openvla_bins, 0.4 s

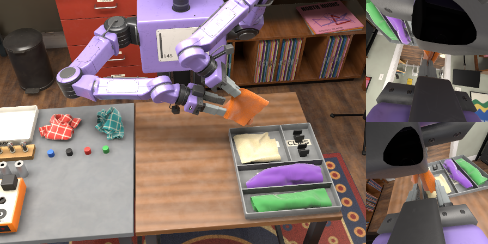R 127 -53 1421, 94 25 23, -2 72 -69, 42. L 168 -99 1375, 70 50 50, 2 -72 69, 4. Base. Camera 1177, -2 -69 -72

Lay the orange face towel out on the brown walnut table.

129 129 127 128 128 128 115 128 128 128 128 128 128 10 128 128 128
